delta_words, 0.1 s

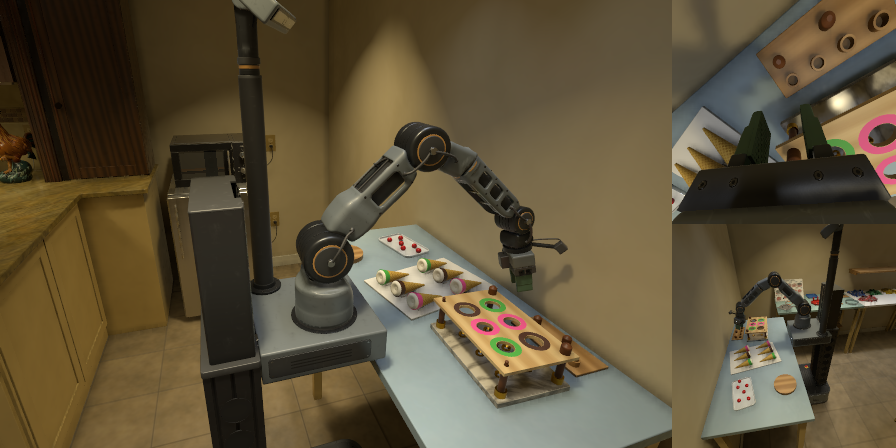R 505 526 914, 26 96 -3, -12 0 -99, 38. Base. Camera 1522, 0 37 93, 100 -1 0

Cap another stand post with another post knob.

R right 26 down 15 near 2 ccw 6 tipleft 6 B500500500
